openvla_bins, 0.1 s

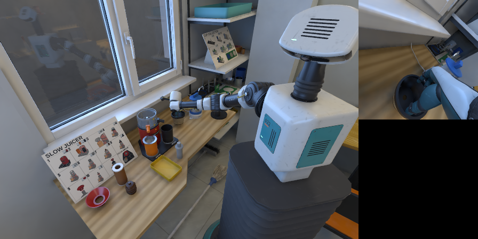R -6 -49 1429, 5 82 57, 22 -57 79, 49, tips 17 -1 126, 16 83 128, 6 43 74, -10 40 66, -21 39 60. Base. Camera 884, -5 -82 -57

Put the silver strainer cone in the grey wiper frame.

128 128 128 128 128 128 255 128 128 128 128 128 128 128 128 128 128 128 128 128 128 128 128 128 128
